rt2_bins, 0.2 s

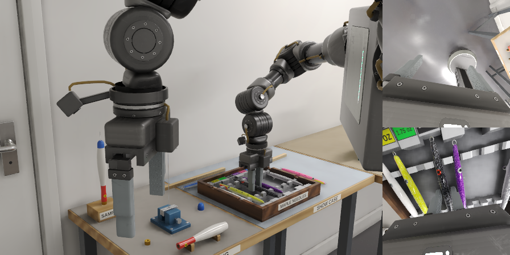R 346 -414 33, 0 0 -100, -60 -80 0, 23. L 436 410 337, 0 0 -100, 0 -100 0, 110. Camera 266 880 571, 21 -94 -26, -98 -22 0

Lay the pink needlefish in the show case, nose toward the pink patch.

0 127 127 142 128 127 126 201 128 128 128 128 128 128 0
